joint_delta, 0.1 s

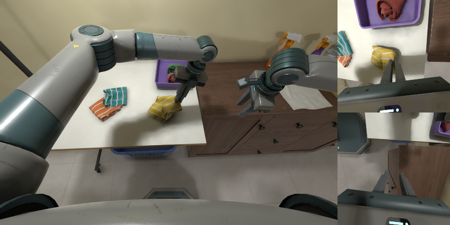R joints 79 63 -85 136 71 -87 -12, 477 -297 945, 21 0 -98, 97 -9 21, 40. L joints 85 -1 -99 80 88 -98 86, 565 -47 894, -7 30 -95, 7 -95 -30, 9. Torso joints 728. Base. Head 0 56. Camera 127 -3 1441, 56 0 -83, 0 -100 0

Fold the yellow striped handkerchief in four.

L494492500490493507500496 B500500500 E501499
